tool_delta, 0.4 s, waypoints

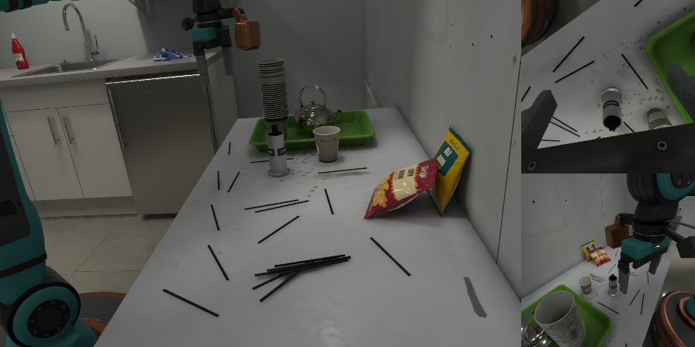R -133 179 1130, 0 100 0, 44 0 90, 110. Camera 431, -4 38 92, 99 11 0

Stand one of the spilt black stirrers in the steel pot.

R497502519498491493460
